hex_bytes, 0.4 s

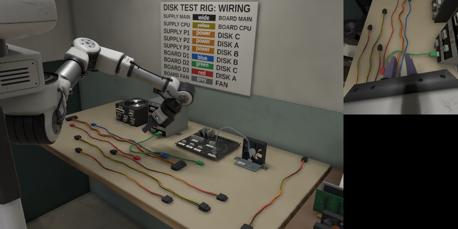R -93 458 1107, -63 71 33, 45 -1 89, 24. Base. Camera 549, 0 34 94, 100 0 0

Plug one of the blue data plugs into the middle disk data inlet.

7B07827B1C9A805377C8D800800800
